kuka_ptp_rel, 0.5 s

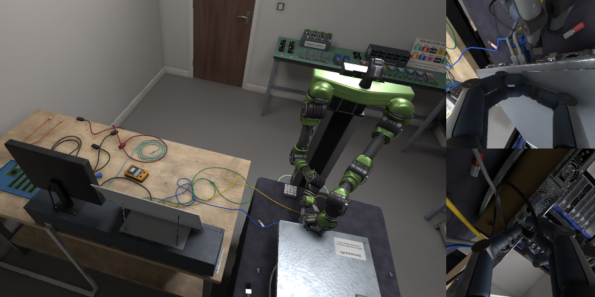R joints -13 4 118 -28 -73 -28, 663 -138 911, 96 22 -15, -5 70 71, 2, tips 0 -6 142, 12 17 146, -12 9 145. L joints -28 63 45 -14 -96 -81, 727 -167 937, 6 -53 -85, 38 80 -47, 0, tips 0 1 126, 12 -5 127, -12 -3 129. Torso joints 480. Base. Camera 1466 -523 2107, -70 -11 -70, -24 97 8

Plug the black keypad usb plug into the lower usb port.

R: PTP_REL {A1 0.02, A2 0.00, A3 -0.18, A4 -0.01, A5 0.16, A6 0.07}
R: GRIP(0.0)
L: PTP_REL {A1 0.00, A2 0.04, A3 -0.10, A4 0.00, A5 0.04, A6 0.01}
L: SET_thumb({thumb_x 0.0, thumb_y 10.6, thumb_z 6.8})
L: SET_index({index_x 0.0, index_y -8.7, index_z 4.4})
L: SET_middle({middle_x 0.0, middle_y -8.2, middle_z 5.0})
